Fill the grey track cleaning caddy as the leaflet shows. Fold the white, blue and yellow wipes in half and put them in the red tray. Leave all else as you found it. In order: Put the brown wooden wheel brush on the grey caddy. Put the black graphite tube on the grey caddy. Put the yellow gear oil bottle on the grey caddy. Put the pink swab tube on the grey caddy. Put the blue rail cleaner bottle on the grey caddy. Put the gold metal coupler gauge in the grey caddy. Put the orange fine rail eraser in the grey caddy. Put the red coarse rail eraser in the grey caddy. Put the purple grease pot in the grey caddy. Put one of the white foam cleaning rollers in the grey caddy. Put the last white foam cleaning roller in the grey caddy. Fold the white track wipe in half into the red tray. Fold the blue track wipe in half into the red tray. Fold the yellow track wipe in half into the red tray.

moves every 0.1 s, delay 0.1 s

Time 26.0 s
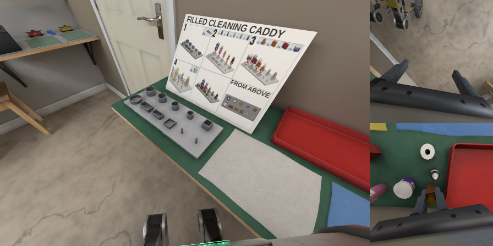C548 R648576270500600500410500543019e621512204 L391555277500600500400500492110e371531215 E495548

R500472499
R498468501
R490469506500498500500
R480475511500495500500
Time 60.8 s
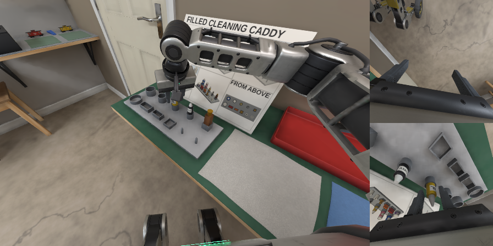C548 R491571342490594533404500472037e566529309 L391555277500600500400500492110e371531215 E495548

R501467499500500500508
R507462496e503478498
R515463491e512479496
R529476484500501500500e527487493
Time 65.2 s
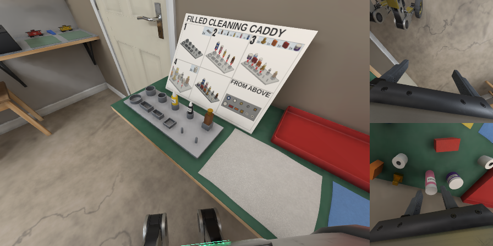C548 R679568249503595530401500512045e618535195 L391554277500600500400500492110e371531215 E495548

R500517501
R500509501
R500503500
hold
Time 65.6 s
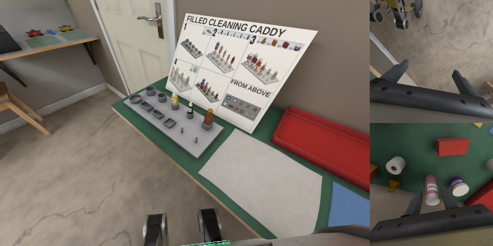C548 R679573249504595530401500512045e618537194 L391554277500600500400500492110e371531215 E495548

hold
R499500500500500500496
hold
R500500500500500500496
hold
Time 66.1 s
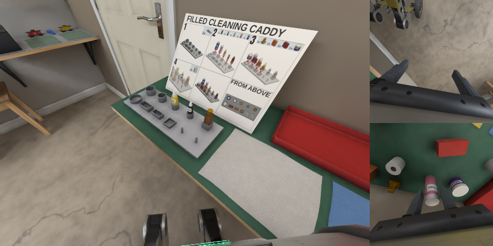C548 R679573249504595530401500512041e618537194 L391554277500600500400500492110e371531215 E495548

R500500500500500500496
hold
R500500500500500500496
hold
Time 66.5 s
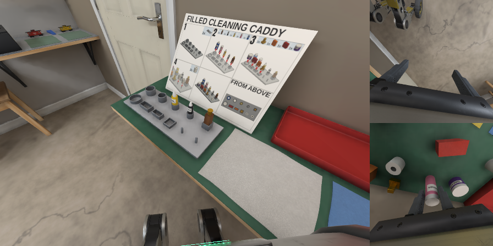C548 R679573249504595530401500512034e618537194 L391554277500600500400500492110e371531215 E495548

R500500500500500500496
hold
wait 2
R500490500500500500496e502500503
R500480500
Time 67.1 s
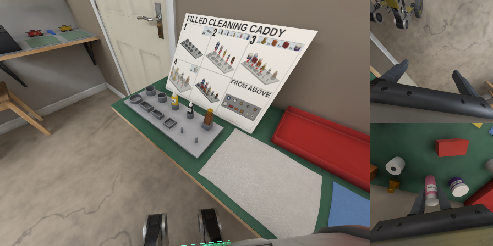C548 R679573249504595530401500512029e618537194 L391554277500600500400500492110e371531215 E495548

R500472501
R499467501
R494463506
R486463511
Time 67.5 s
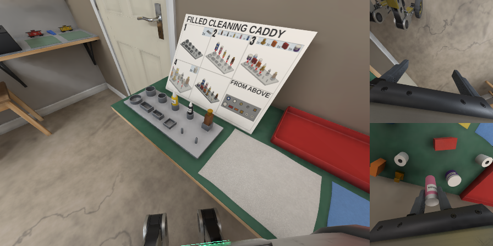C548 R678560249504595530401500512028e619534196 L391555277500600500400500492110e371531215 E495548

R474474520
R465486528e497495495
R460494531e495493493
R459496532e498493497
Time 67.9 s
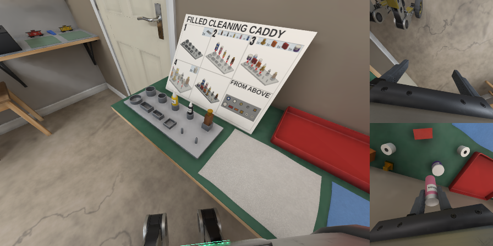C548 R664551260504595530401501512028e619529195 L391555277500600500400500492110e371531215 E495548

R459496532e502498503
R459496533501500501500
R459496532
R459496532
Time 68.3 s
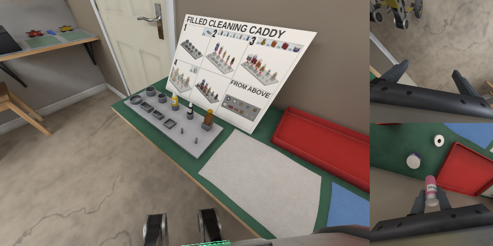C548 R649549273504595530401500512028e619528196 L391555277500600500400500492110e371531215 E495548

R459496532
R459496532
R459496531
R458496529
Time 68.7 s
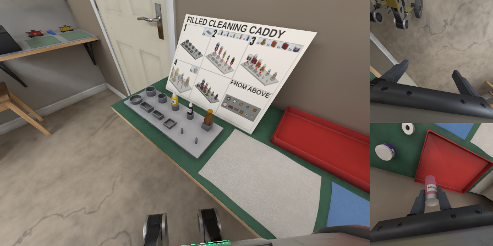C548 R631547286504595531401500512028e623526203 L391555277500600500400500492110e371531215 E495548

R456496527e511498532
R455496525e511501536
R454497523e509500539
R453498521e507500543
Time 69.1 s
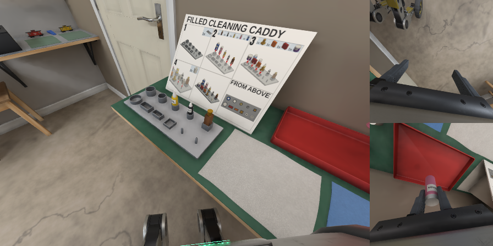C548 R612546298504595531401500512028e628525217 L391555277500600500400500492110e371531215 E495548

R451498518
R451498515
R450499512
R449500511
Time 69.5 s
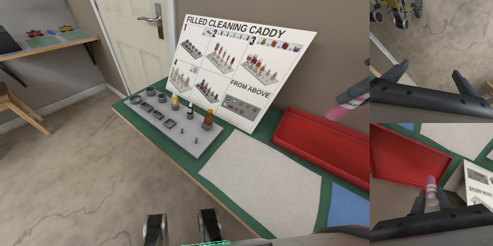C548 R591545305504595531401500512028e630526236 L391555277500600500400500492110e371531215 E495548

R449500509
R449500508e482501558
R449499508e477493555
R449500510e474486550
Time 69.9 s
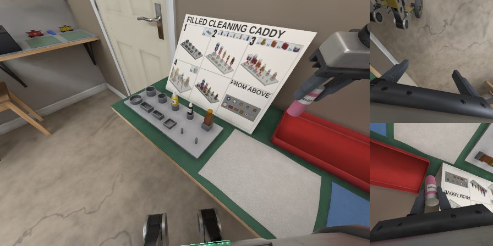C548 R569545309504595531401500512028e625528262 L391555277500600500400500492110e371531215 E495548

R449500512e472480544
R450500514e470475538
R451500516e468470532
R451500518e465469528
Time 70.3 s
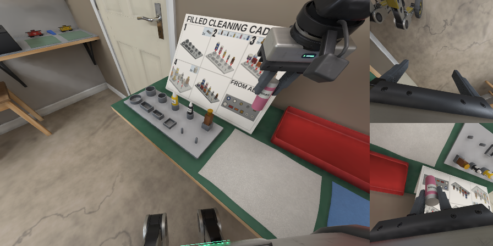C548 R547545314504595530401500512028e613519281 L391555277500600500400500492110e371531215 E495548

R452500520e462478528
R453500522e459487528
R454500525e458492526
R455500526
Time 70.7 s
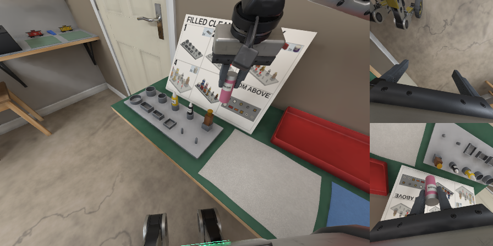C548 R527545323504595530401500512028e596509294 L391555277500600500400500492110e371531215 E495548

R456501527
R456501528
R457501529
R457500529
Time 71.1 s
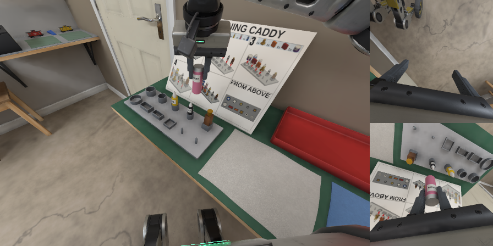C548 R508545335504595530401500512028e577507303 L391555277500600500400500492110e371531215 E495548

R457500529
R456500529
R456501529e447499499
R459504528
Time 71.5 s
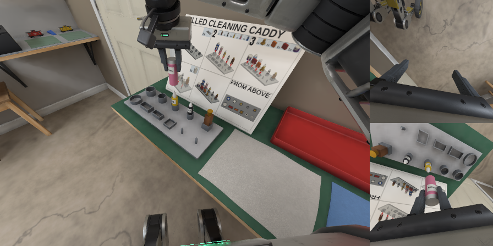C548 R489545347504595530401500512028e556507306 L391555277500600500400500492110e371531215 E495548

R469515522
R481527514
R492532507
R497529503
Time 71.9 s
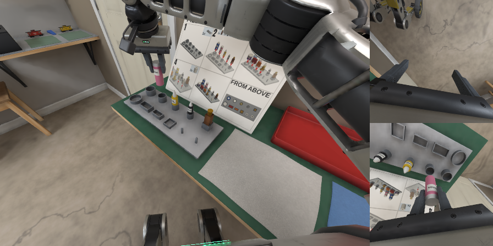C548 R477552355504595531401500512028e539510305 L391554277500600500400500492110e371531215 E495548

R500523501
R501517500499500500500
R500510500
hold
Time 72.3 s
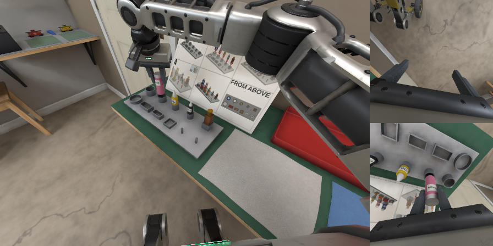C548 R477562355504595530401500512028e540516307 L391554277500600500400500492110e371531215 E495548

R500500500
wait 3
R501501500
R501502500
R501503500
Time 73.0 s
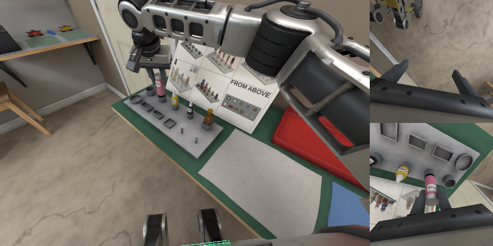C548 R478562355504595530401500512028e540516307 L391554277500600500400500492110e371531215 E495548

R501503500
hold
R500501500
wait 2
R500501499
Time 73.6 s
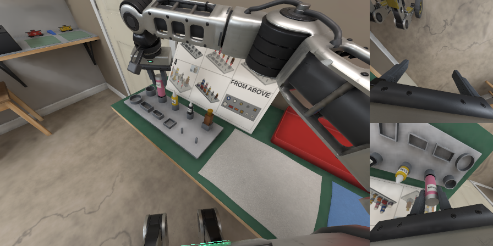C548 R478563355504595530401500512028e540517307 L391554277500600500400500492110e371531215 E495548

R499502499
R500504500
R500506500
R500506500
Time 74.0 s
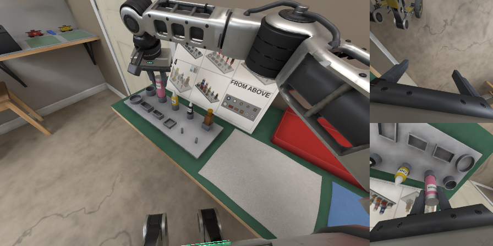C548 R478565355504595530401500512028e540518307 L391554277500600500400500492110e371531215 E495548

R500506500
R500506500
R500507500
R500507500
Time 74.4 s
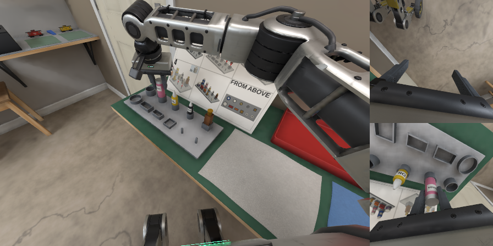C548 R478567355504595530401500512028e541519307 L391554277500600500400500492110e371531215 E495548

R500507500
R500506500
R500506500
hold
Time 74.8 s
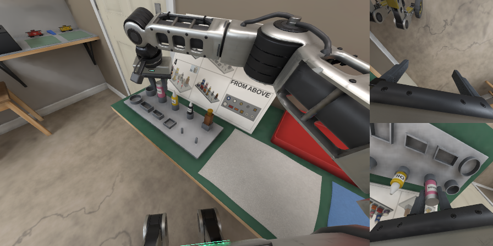C548 R478570355504595530401500512028e541521307 L391554277500600500400500492110e371531215 E495548

hold
R500502500500500500514
hold
hold
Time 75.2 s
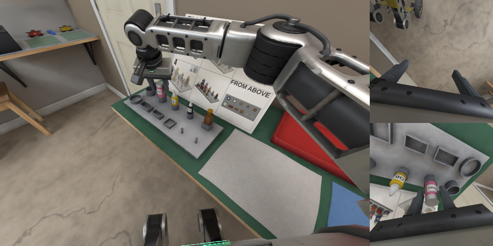C548 R478571355504595530401500512043e541521308 L391554277500600500400500492110e371531215 E495548

hold
R500499500
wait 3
R500491500
R500480500
